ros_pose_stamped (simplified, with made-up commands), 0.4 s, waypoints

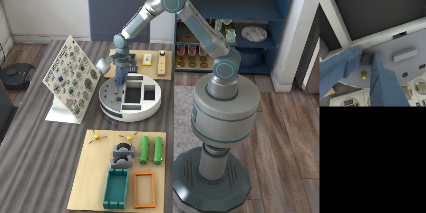R 563 -106 840, 11 18 -98, 52 83 21, 22. Base. Camera 338 1475 2103, 0 -74 -67, -100 -2 2
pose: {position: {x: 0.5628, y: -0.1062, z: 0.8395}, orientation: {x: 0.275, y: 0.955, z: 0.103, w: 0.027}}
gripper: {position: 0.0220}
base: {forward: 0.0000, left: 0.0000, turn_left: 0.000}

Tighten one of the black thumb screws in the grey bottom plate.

pose: {position: {x: 0.5663, y: -0.1115, z: 0.8378}, orientation: {x: 0.637, y: 0.763, z: 0.084, w: 0.066}}
gripper: {position: 0.0118}
